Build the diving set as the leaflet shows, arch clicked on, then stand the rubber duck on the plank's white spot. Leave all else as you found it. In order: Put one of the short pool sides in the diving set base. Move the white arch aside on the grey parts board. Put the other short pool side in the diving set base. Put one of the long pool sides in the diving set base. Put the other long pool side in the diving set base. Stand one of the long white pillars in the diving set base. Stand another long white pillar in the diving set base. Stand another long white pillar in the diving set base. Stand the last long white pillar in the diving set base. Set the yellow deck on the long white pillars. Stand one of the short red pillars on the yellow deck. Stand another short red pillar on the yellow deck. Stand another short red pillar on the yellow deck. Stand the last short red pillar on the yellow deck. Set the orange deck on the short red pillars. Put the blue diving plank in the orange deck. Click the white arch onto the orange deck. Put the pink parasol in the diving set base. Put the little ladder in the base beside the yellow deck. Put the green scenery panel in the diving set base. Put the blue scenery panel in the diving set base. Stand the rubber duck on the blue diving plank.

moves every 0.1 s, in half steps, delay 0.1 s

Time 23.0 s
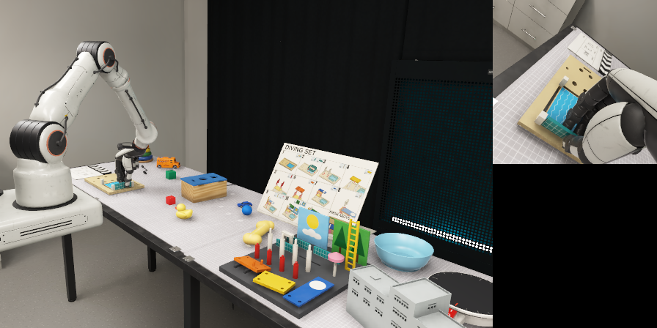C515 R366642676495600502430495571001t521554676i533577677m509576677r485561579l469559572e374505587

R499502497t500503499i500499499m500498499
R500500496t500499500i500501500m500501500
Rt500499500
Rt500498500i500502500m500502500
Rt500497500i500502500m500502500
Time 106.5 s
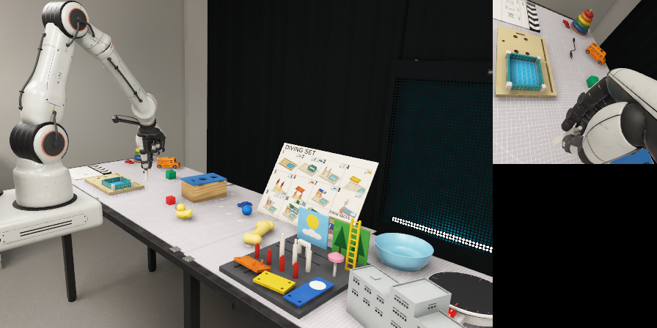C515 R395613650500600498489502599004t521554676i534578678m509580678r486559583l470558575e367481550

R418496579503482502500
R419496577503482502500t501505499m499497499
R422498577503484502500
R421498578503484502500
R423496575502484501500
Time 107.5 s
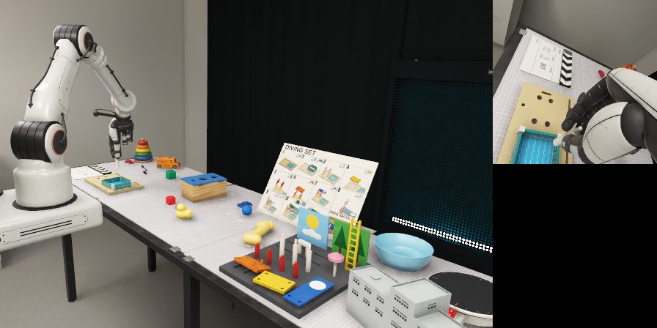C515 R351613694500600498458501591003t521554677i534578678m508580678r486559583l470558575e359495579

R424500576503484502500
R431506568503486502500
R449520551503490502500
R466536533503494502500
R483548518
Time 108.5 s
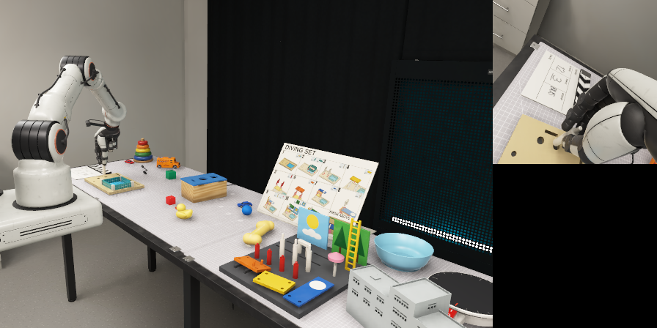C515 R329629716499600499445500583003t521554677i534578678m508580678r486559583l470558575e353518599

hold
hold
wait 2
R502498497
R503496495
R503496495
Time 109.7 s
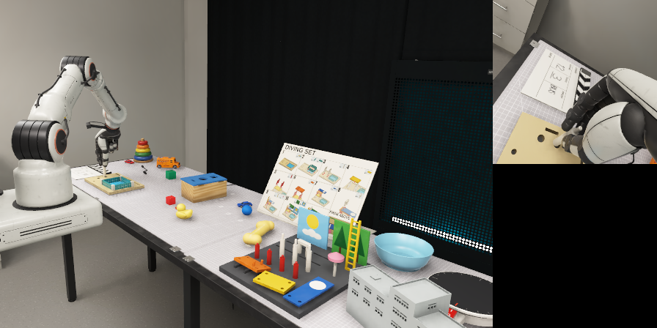C515 R330630716499600500445499584003t521554677i534578678m508580678r486559583l470558575e353517599

R501502498
R499502497
R499502497
R499504497
R499506497
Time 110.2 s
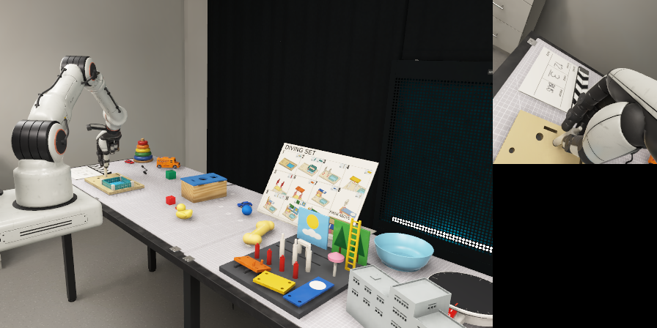C515 R331631716499600502446498584004t521554677i534578678m508579678r486559583l470558575e353518599

hold
hold
hold
R499500497
R499506497
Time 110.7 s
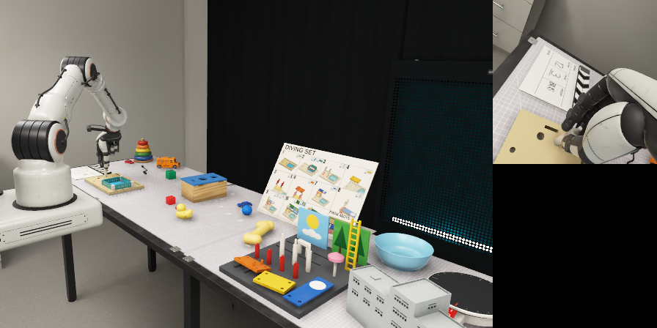C515 R331632716499600502446498584004t521554677i534578678m508579678r486559583l470558575e353518599

R501508498
R501506498t500504499i500498499m500498499
Rt500501500i500499500m500499500
Rt500499500i500501500m500501500
Rt500499500i500502500m500502500
Rt500498500i500502500m500503500
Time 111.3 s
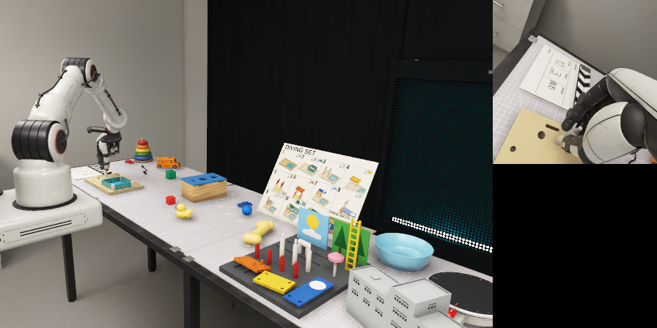C515 R331634716499600502446498584005t521553677i534578678m508580678r486559583l470558575e353519600

Rt500497500i500503500m500503500
Rt500494500i500507500m500505500r500499502l500499501
Rt500491500i500510500m500508500r500497504l501498504
Rr500497505l501497504
Rm501504500r500497505l501498504
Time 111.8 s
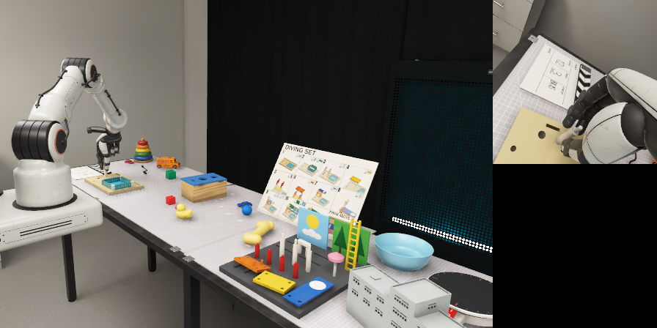C515 R331634716499600502446498584018t521547677i534586678m508587678r486558585l470557577e353519600

Rt501499500r500500503
Rr500500503l500500503
hold
Rr500500503l500500502
Rr500501502l500501502
Rr500501502
hold
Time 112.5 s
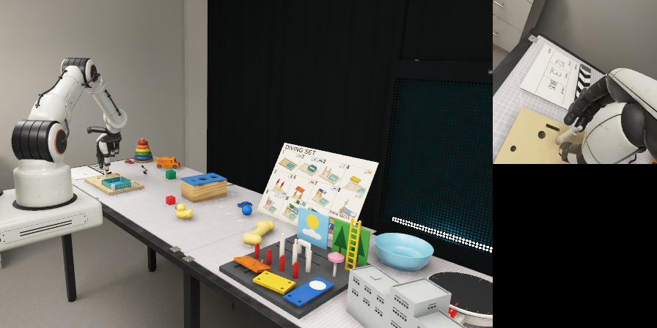C515 R331634716499600502446498584026t521543677i534590678m509590678r486557593l469555584e353519600

R499496497
R499480497
R500460496
R503432495
R508412491
R525410473500504500500
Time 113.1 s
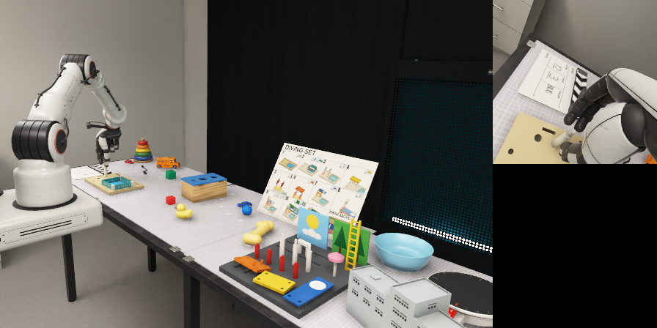C515 R331626716499600502446498584026t521543677i534590678m509590678r486557593l469556584e353515597

R545426452500510500500
R562454435497512501500
R573482425497514501500
R578498421497514501500
R577500422498514499500
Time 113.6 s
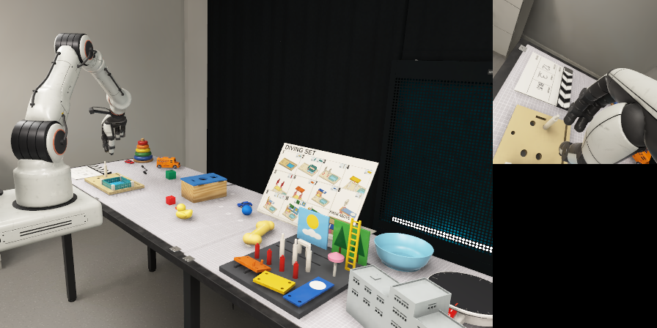C515 R344611703498600503454497589026t521543677i534590678m509591678r486557593l469556584e358498583

R577502422497514498500
R578502421497514498500
R578502421496514500500
R579502419497516501500
R581504420498516499500
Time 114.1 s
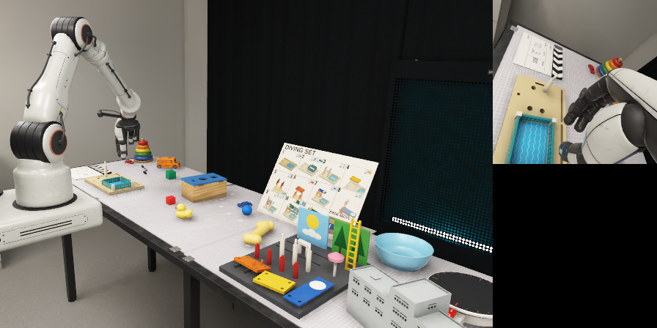C515 R365611682499600503467497594026t521543677i534590678m509591678r486557593l469556584e363488568

R579504419497516498500
R579504419497516498500
R578502421497514498500
R578502421497514498500
R581504420496516500500
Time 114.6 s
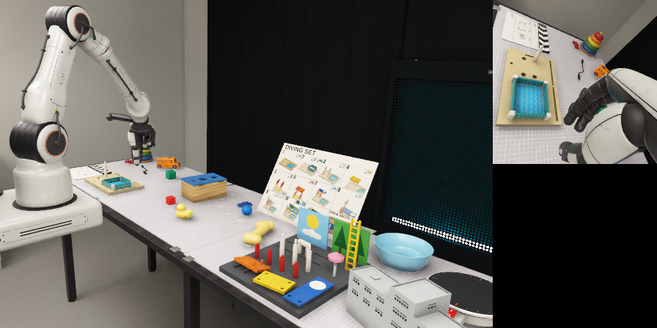C515 R386612660499600503481497598026t521543677i534590678m509591678r486557593l469556584e366482554

R578504421497516501500
R579502419498516499500
R578502421497516498500
R579504422497516498500
R581504420497516498500
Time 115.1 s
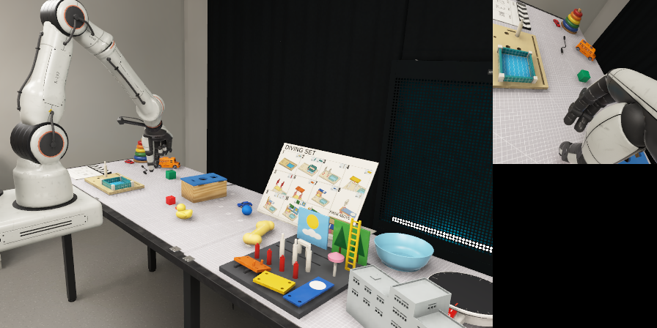C515 R407612639499600502496498600026t521543677i534590678m509591678r486557593l469556584e368479544

R578504421497516498500
R581504420497518498500
R581502420497518501500
R579502419497516501500
R579504419497516498500
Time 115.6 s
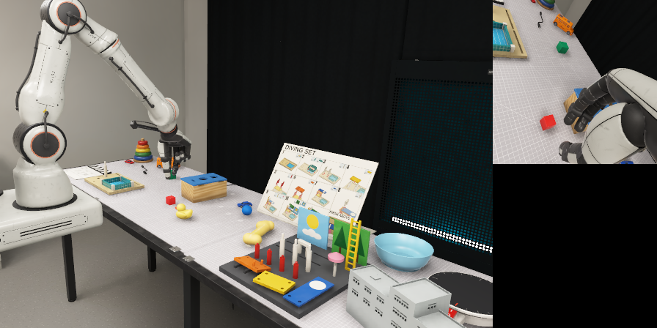C515 R428613618499600502512498599026t521543677i534590678m509591678r486557593l469556584e371478537

R579504419497516498500
R577504422497516498500
R581502420497518498500
R578502421497516498500
R578502421497516498500
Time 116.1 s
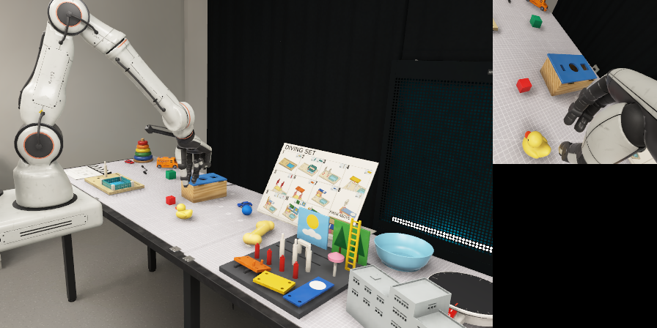C515 R449613596499600502528498596026t521543677i534590678m509591678r486557593l469556584e376479533

R577502422497516498500
R577504422496516500500
R581502420498516499500
R578502421498516499500
R578502421497516498500
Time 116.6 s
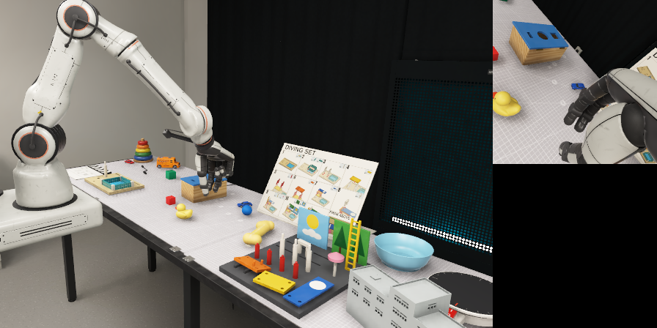C515 R470614575499600501541499591026t521543677i534590678m509591678r486557593l469556584e386482529

R577502422497518498500
R575500421498516499500
R575500421498516499500
R578502421497516498500
R576502424497516498500
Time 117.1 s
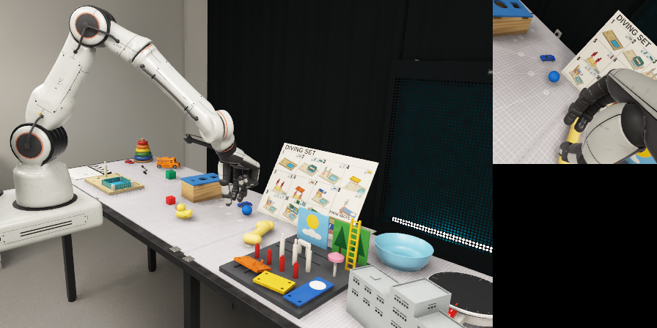C515 R491615553499600501555500583026t521543677i534590678m509591678r486557593l469556584e397487523

R573500425499516497500
R574500423499516497500
R574502423497514498500
R576500424497514498500
R571502428499514497500
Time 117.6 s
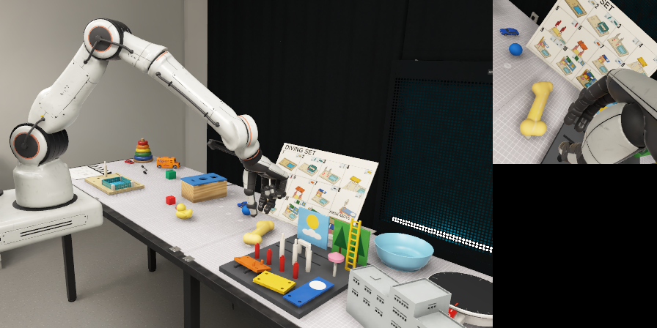C515 R512616532499600500566501575026t521543677i534590678m509591678r486557593l469556584e409495516

R560508438499512497500
R547518453498510496500
R527526474498506496500
R509528493
R499518502
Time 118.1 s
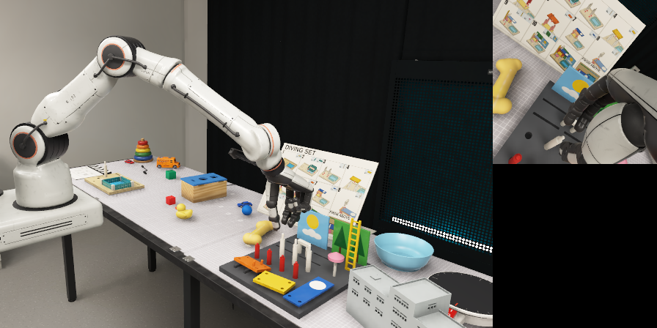C515 R527620517499600500573501568026t521543677i534590678m509591678r486557593l469556584e418505510

hold
hold
hold
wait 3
R495498501
hold
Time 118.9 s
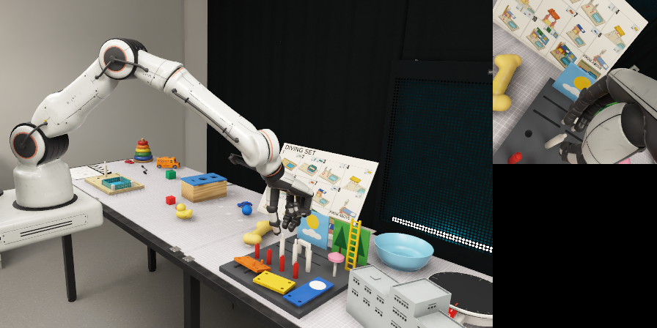C515 R527622517500600500573500568026t521543677i534590678m509591678r486557593l469556584e419506510

hold
hold
R497508501
R497516501
R497522501
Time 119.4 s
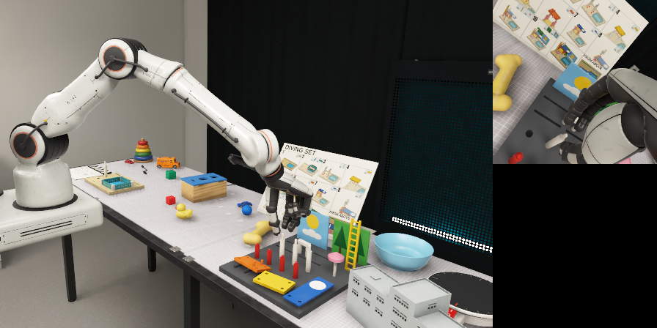C515 R527623518500600499573500568026t521543677i534590678m509591678r486557593l469556584e419506510

R499522502
R497524501
R497526501
R497526501
R497522501
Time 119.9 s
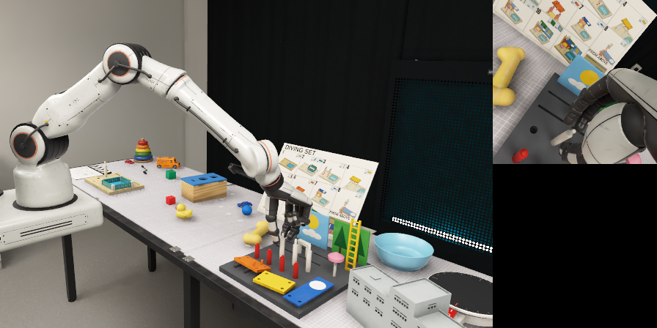C515 R527630518500600499573501568026t521543677i534590678m509591678r486557593l469556584e422509509

R497510501
hold
hold
Rt500504500i500497500m500498500
Rt500506500i500494500m500496500
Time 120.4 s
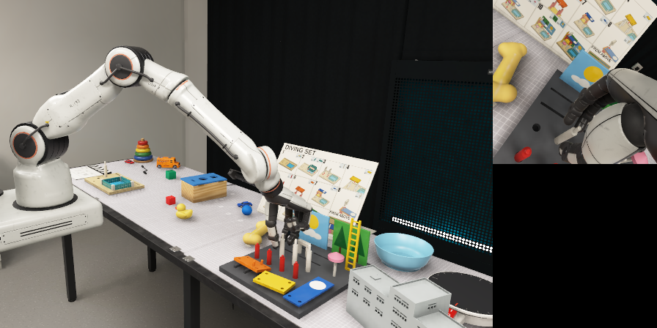C515 R527633518500600499573500568026t521543677i534590678m509590678r486557593l469556584e423511509

Rm500496500
Rt500505500i500494500m500495500
Rt500505500i500494500m500495500
Rt500505500i500494500m500495500
Rt500505500i500494500m500495500
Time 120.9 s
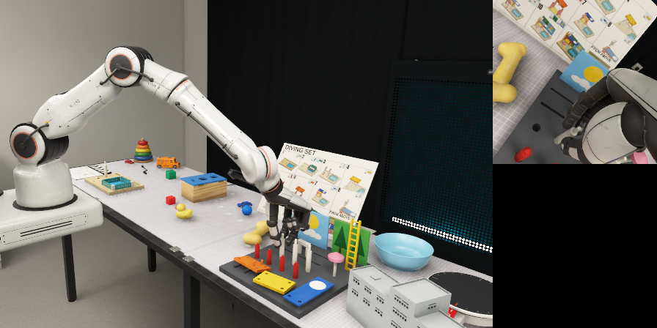C515 R527633518500600499573500568009t522551677i534581678m509583678r486557593l469556584e423511509

Rt500505500i500494500m500495501
Rt500502499i499498499m499500500
Rt500505498i499498499m500499499r500501499l501500499
R497498501t500507498m500498498r500500496l501501496
R497486501t500504499m500498499
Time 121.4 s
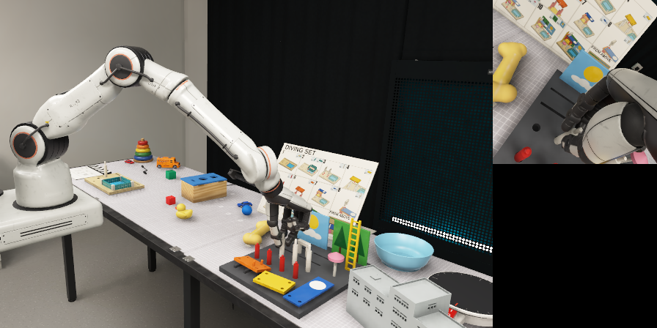C515 R527633518500600499573500568004t521554677i534578678m509581678r486557593l470556584e423511509

R497474501r499500496l500500496
R498468499r499501497l500501497
R497472501r500501497
R497482501
R497492501
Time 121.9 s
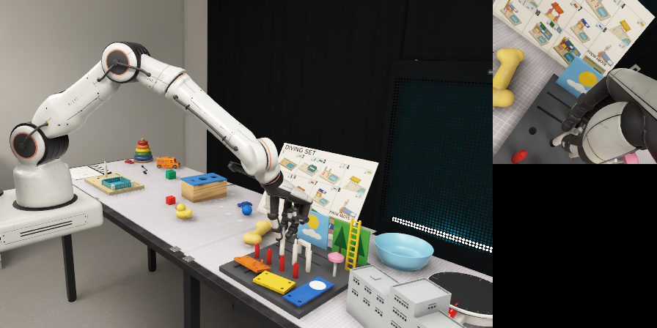C515 R527627518500600499573500568004t521554677i534577679m509581678r486558587l470557578e421508510

hold
hold
R497480501
R496458502
R486434512500498500500
R470424526500496500500r499501499
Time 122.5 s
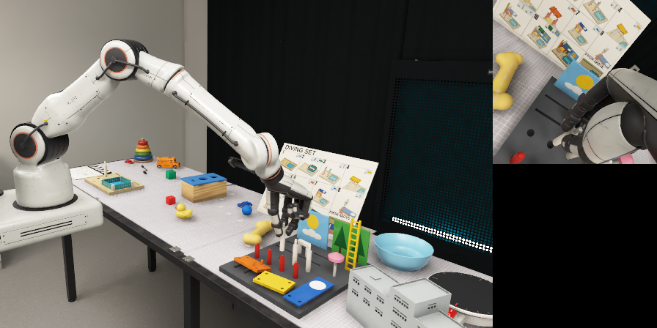C515 R527623518500600499573500568004t521554677i534577679m509581678r486558586l470557578e419506510

R445446549500490500500i499498499l500500499
R427478568499486502500t501504499r499501498
R417496576499484502500t501505498m500497498r500501498l500500498
R415496580502484501500i500497499r500501498
R416498578502484501500r500501498
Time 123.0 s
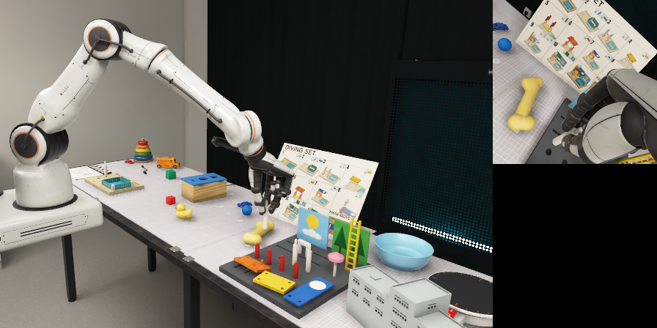C515 R512613532501600499567500575004t522554677i533578678m509581678r486559585l469558577e406493516

R413498579501484503500m500498499
R416500578501484503500
R417500576502484501500
R416500578502484501500
R416498578501484503500
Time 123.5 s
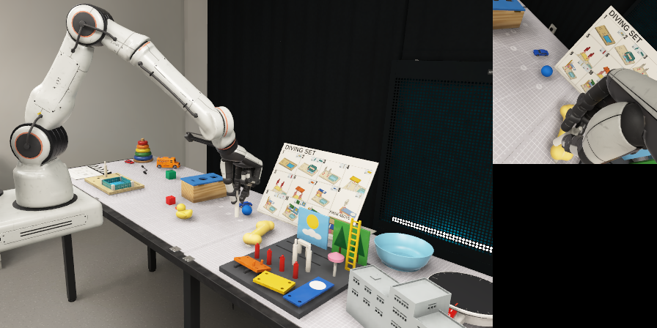C515 R489613553501600499555500584003t522554676i534577678m509581677r486559583l469557576e393485523

R417498576502482504500
R417498576503482502500
R417498576502484501500
R417500576502484501500
R415500580503482502500
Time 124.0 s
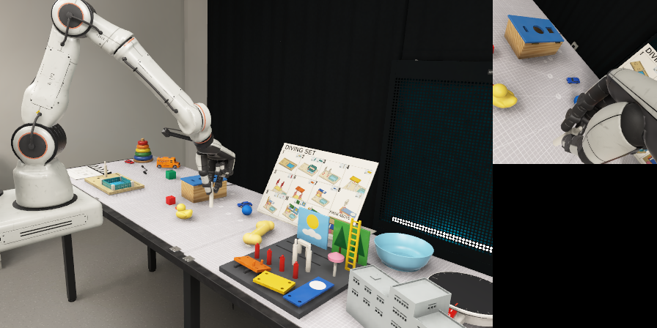C515 R467612574501600499541500591003t522554676i534577678m509581677r486559583l469557576e381480528

R416498578503482502500
R417498576502484501500
R418500575502484501500
R415500575502482504500
R418498575503484502500
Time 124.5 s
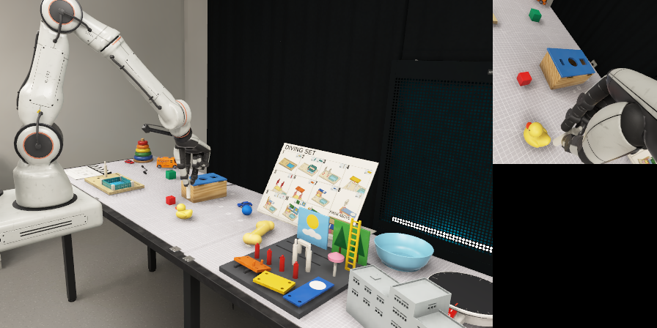C515 R444613596502600499526500596003t522554676i534577678m509581677r486559583l469557576e372478532

R416498578503484502500
R418498575502482501500
R417498576502482501500
R417496576503484502500
R417496576503484502500
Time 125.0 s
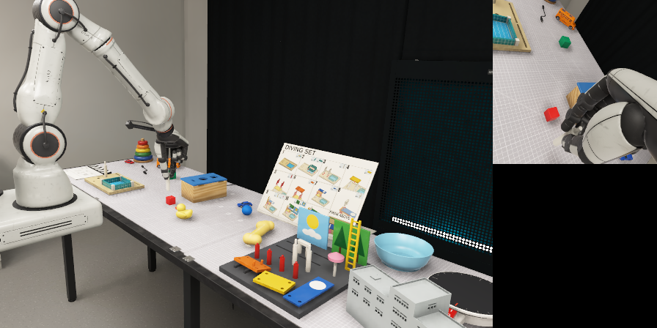C515 R422613617502600499511501599003t522554676i534577678m509581677r486559583l469557576e367477535

R418498575503482502500
R417498576503482502500
R417496576503484502500
R418496575503484502500
R417496576503484502500
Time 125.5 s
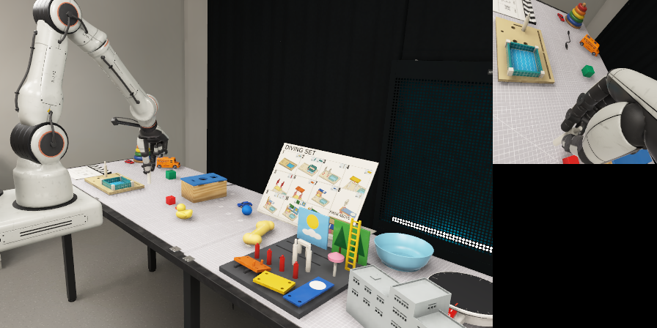C515 R400613638501600499495501600003t522554676i534577678m509581677r486559583l469557576e365478542

R420498576503484502500
R420498576503484502500
R417496576503484502500
R417496576503484502500
R417496576503484502500
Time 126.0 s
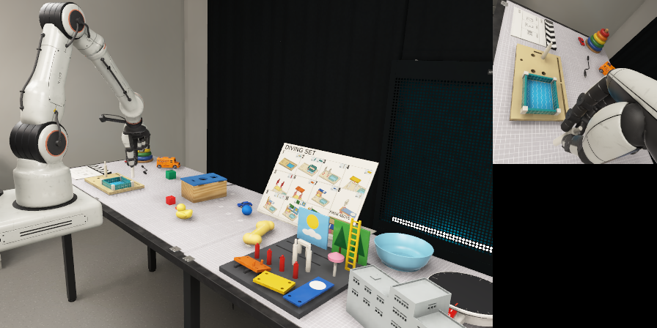C515 R378613659501600500479500598003t522554676i534577678m509581677r486559583l469557576e363481553

R417496576502482501500
R421494574502484501500
R421494574503486502500
R419496577504484500500
R417498576504484500500
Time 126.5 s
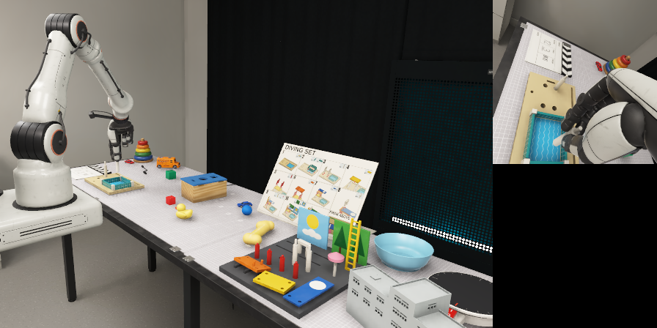C515 R355613680501600500465501594003t522554676i534577678m509581677r486559583l469557576e359488568

R420496576503486502500
R420496576503486502500
R424500573503486502500
R426506570503486502500
R442520554503490502500t500504499i499497499m500497499l501501499
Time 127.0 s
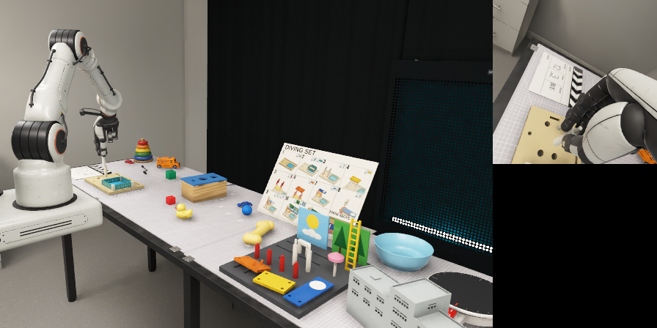C515 R333613701502600500451501587003t522554676i534577678m509581677r486559583l469557576e353499584

R463536534503494502500
R483550518
R495554509
R501548503503500502500
R503536499
